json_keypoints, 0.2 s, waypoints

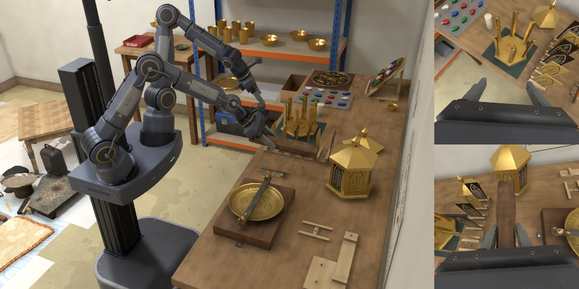R 597 139 155, 68 22 -70, 17 -98 -14, 39. L 438 423 184, 46 26 -85, 50 -87 0, 88. Base. Camera 993 -1070 971, -39 74 -54, 90 43 -6
{"right": {"points": [515.7, 113.5, 239.5, 592.0, 168.3, 159.1, 601.8, 110.5, 151.0]}, "left": {"points": [383.4, 391.2, 285.8, 465.2, 376.2, 184.0, 411.5, 469.4, 183.9]}, "base": [0.0, 0.0, 0.000]}

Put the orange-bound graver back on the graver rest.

{"right": {"points": [527.2, 164.0, 204.8, 604.9, 200.5, 116.7, 608.6, 147.1, 114.2]}, "left": {"points": [383.7, 390.6, 285.9, 465.6, 375.6, 184.0, 411.8, 468.8, 184.0]}}
